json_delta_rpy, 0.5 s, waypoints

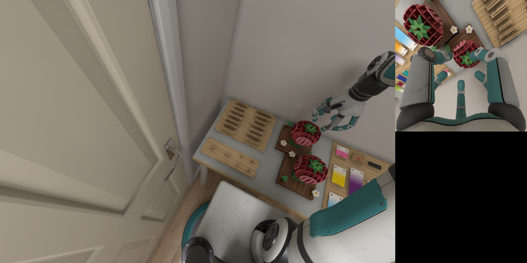R 569 -52 276, -1 0 -100, 100 -6 -1, 63, tips 0 -40 147, 37 -12 147, 23 32 147, -23 32 147, -38 -12 147. Base. Camera 1 219 831, 44 24 -87, 48 -88 0

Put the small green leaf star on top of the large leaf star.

{"done": true}
